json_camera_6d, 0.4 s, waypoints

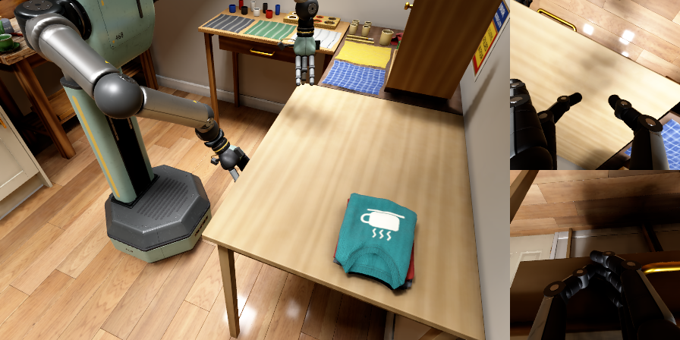R -19 36 1099, 59 72 38, 37 -65 66, 0, tips 0 -8 144, 23 2 146, 0 6 147, -23 -1 143. L 178 -345 1167, 2 84 53, 5 -54 84, 40, tips 0 30 145, 23 -101 131, 0 -28 147, -23 -102 129. Base. Camera 1508, 1 -72 -70
{"right": {"position": [-0.019, 0.036, 1.099], "rotation": [-0.719, 0.245, 0.650, 0.375, -0.651, 0.660], "gripper": 0.000, "thumb": [0.000, -0.008, 0.144], "index": [0.023, 0.002, 0.146], "middle": [0.000, 0.006, 0.147], "ring": [-0.023, -0.001, 0.143]}, "left": {"position": [0.178, -0.345, 1.167], "rotation": [-0.998, -0.011, 0.055, 0.052, -0.535, 0.843], "gripper": 0.040, "thumb": [0.000, 0.030, 0.145], "index": [0.023, -0.101, 0.131], "middle": [0.000, -0.028, 0.147], "ring": [-0.023, -0.102, 0.129]}, "base": [0.000, 0.000, 0.000]}

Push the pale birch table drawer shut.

{"right": {"position": [-0.027, 0.034, 1.098], "rotation": [-0.719, 0.242, 0.652, 0.379, -0.649, 0.659], "gripper": 0.041, "thumb": [0.000, -0.041, 0.147], "index": [0.023, 0.038, 0.149], "middle": [0.000, 0.036, 0.149], "ring": [-0.023, 0.038, 0.149]}, "left": {"position": [0.177, -0.349, 1.167], "rotation": [-0.992, -0.058, 0.113, 0.127, -0.542, 0.831], "gripper": 0.053, "thumb": [0.000, 0.038, 0.145], "index": [0.023, -0.103, 0.129], "middle": [0.000, -0.036, 0.147], "ring": [-0.023, -0.102, 0.129]}, "base": [-0.001, 0.001, 0.000]}
